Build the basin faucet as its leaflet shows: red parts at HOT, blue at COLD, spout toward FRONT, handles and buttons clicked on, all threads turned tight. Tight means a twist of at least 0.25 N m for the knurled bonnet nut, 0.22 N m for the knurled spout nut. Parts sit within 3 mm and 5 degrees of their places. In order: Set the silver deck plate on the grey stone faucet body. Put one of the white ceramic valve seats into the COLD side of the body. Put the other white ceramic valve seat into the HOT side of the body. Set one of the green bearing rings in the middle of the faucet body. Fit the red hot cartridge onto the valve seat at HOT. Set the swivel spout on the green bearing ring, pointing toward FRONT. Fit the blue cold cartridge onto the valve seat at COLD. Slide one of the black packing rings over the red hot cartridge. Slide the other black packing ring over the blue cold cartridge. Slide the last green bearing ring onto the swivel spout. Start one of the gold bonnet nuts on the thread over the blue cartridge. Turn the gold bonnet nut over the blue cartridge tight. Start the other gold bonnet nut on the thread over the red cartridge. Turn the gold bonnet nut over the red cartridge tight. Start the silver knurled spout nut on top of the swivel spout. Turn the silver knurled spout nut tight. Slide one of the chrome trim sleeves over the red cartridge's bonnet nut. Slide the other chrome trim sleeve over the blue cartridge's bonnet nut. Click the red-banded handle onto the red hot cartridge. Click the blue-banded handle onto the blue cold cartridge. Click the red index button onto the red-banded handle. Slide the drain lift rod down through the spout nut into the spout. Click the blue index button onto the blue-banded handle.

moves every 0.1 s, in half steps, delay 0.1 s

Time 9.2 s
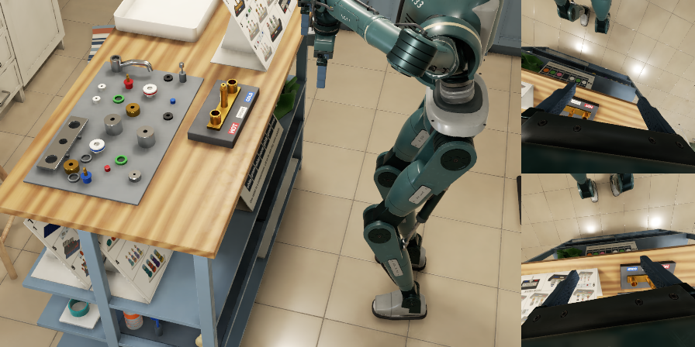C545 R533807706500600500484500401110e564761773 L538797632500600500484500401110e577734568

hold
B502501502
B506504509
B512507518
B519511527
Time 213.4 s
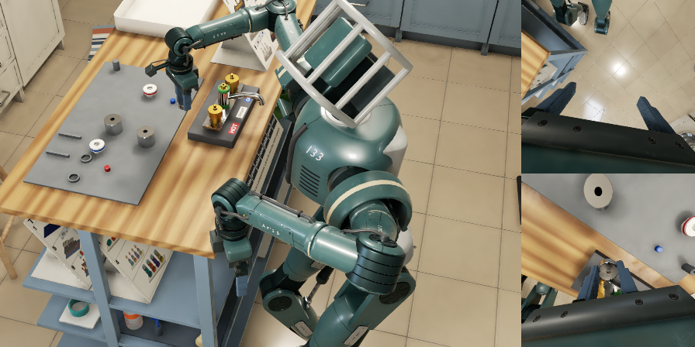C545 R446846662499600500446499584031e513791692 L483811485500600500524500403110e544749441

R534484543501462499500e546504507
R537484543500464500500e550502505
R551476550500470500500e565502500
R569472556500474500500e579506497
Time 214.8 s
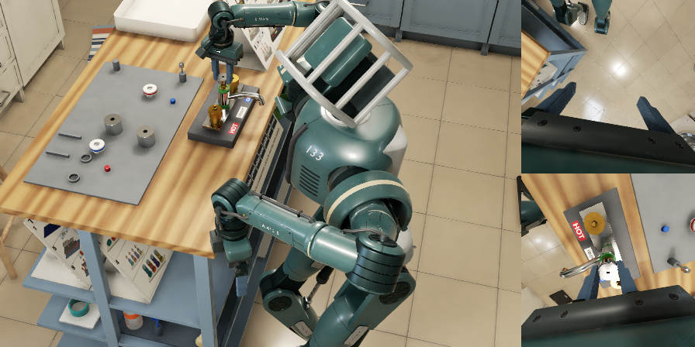C545 R473838678500600500410500543031e546793691 L483811485500600500524500403110e544749441

R500520500
R500522500
R500518500
hold
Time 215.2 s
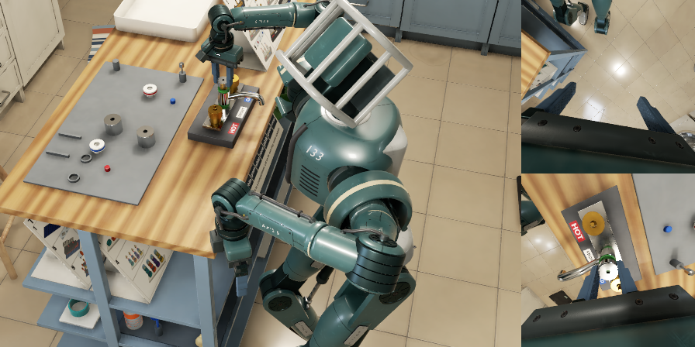C545 R473841678500600500410500543031e546793691 L483811485500600500524500403110e544749441

hold
hold
R500500500501540501500e499504499
R500500500501582501500
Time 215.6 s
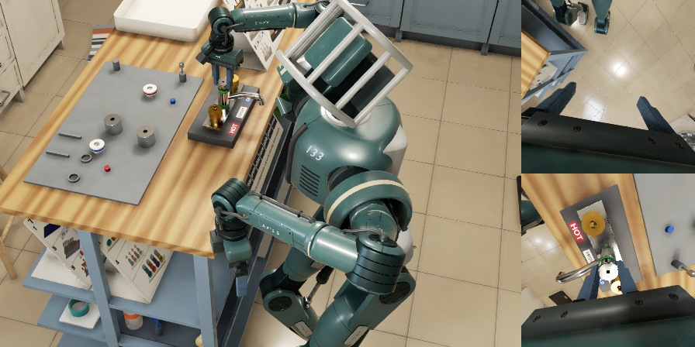C545 R473842678500600500411500546031e546793691 L483811485500600500524500403110e544749441

R500502500500600500500e497500500
R500502500500600500500
R500502500501600501500e500498500
R500502500500602500500
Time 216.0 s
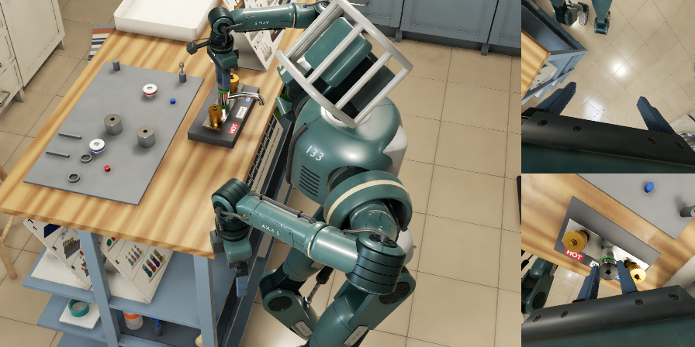C545 R473842678500600500465500594031e546793691 L483811485500600500524500403110e544749441

R501502499500600500500e500502497
R501502499500600500500
R501502499499600501500e500500497
R501502499499602501500
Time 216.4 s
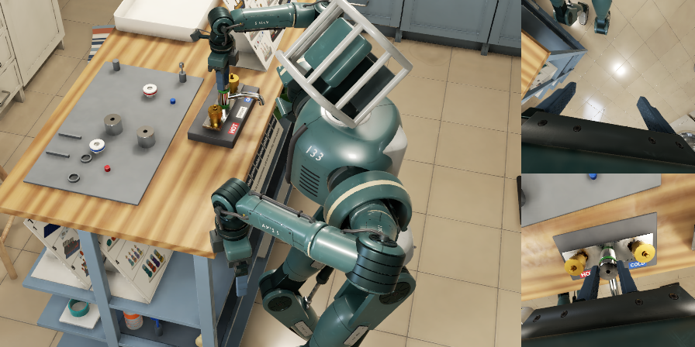C545 R473842678500600501538499592031e546793691 L483811485500600500524500403110e544749441

R501502499500602500500e499500499
R501502499500600500500
R500502497499600501500e499502499
R500502497499600501500
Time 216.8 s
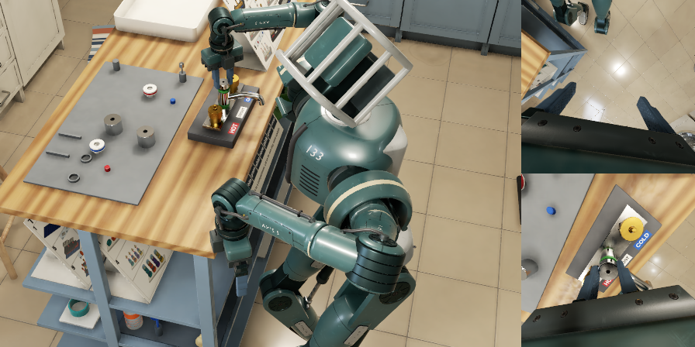C545 R473842678500600501591500541031e546792691 L483811485500600500524500403110e544749441

R500502497499600501500e499502499
R500502497499602501500
R500502497499602501500e503502497
R500502497499600501500
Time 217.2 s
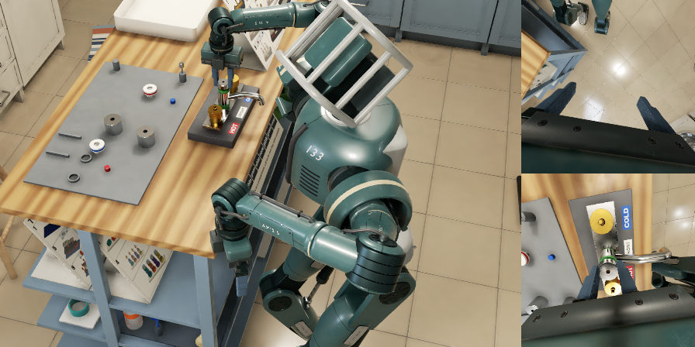C545 R473842678500600501595500467031e546792691 L483811485500600500524500403110e544749441

R499502499499600501500e501500501
R499502499500594503500
R499502499500560503500
hold
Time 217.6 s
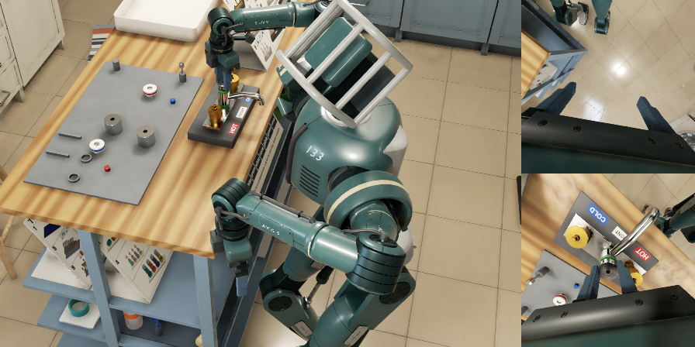C545 R473842678501600501552500415031e546792691 L483811485500600500524500403110e544749441

hold
hold
R500500500500500500500
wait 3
R499500499499490501513
R499502499499476501500
